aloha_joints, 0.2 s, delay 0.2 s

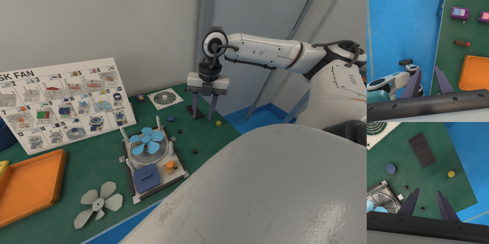R joints 111 81 -101 122 -82 97 -86, 354 -361 102, 1 0 -100, -80 -61 -1, 52. L joints 107 80 -87 130 105 -103 -38, 316 327 135, -1 0 -100, 100 1 -1, 40. Torso joints 275. Base. Head -42 46. Camera 130 -54 446, 52 -46 -72, -67 -74 0
[1.864, 1.394, -1.524, 2.263, 1.832, -1.799, -0.664, 0.31, 1.942, 1.407, -1.758, 2.127, -1.426, 1.685, -1.498, 0.40, 0.275, 0.000, 0.000, 0.000, -0.733, 0.803]

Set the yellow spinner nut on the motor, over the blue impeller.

[1.868, 1.391, -1.522, 2.261, 1.835, -1.804, -0.663, 0.31, 1.901, 1.646, -1.758, 2.061, -1.525, 1.709, -2.031, 0.40, 0.274, 0.000, 0.000, 0.000, -0.731, 0.803]
